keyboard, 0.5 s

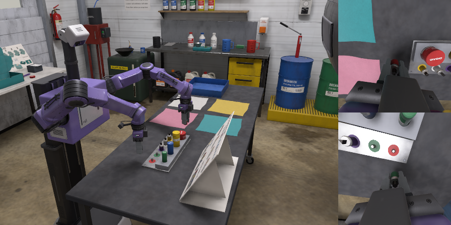R -165 740 1226, 0 100 -1, 2 -1 -100, 23. L 86 728 1528, 1 100 0, -53 0 -85, 23. Base. Camera 817, -1 40 92, 100 2 0

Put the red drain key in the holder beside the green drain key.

R> d59 f8 w35 e2 x23 L> a52 r5 w4 e1 x10
